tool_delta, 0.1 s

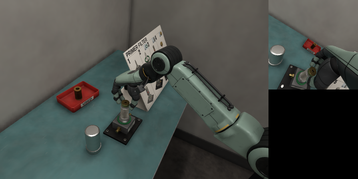R 9 488 523, 1 100 0, -76 1 65, 36, tips 20 29 149, 31 83 150, 8 83 150, -13 49 80. Camera 636, 5 63 78, 100 -9 0

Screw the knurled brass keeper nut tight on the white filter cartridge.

R500501499499500471499t500500500i501500500m500500500r500500500
